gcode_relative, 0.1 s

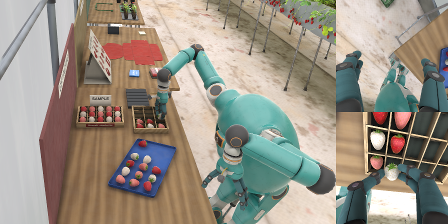R 335 -371 74, -1 0 -100, 2 -100 0, 26, tips 0 -23 146, 12 20 147, -12 20 147. L 376 412 225, 0 0 -100, 59 -81 0, 126, tips 0 75 145, 12 -74 147, -12 -74 147. Camera 905 1157 1027, -32 -81 -50, -94 32 8

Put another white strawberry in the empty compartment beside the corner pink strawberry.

T1 G91 G1 X0.7 Y-0.8 Z-6.6 A0.0 B0.0 C0.0 S22.9
